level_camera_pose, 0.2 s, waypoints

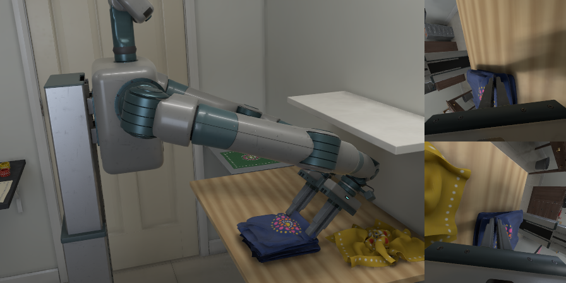R 273 702 1236, -65 74 -19, -71 -67 -20, 8. L 234 702 1375, -64 74 -19, 71 67 20, 7. Base. Camera 764, -1 30 95, 100 5 0
R568675559435574481429433480008 L558676594436574481571567520007 B500500500

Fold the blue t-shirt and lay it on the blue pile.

R569676559436575481428433480005 L560676594436575482572567521005
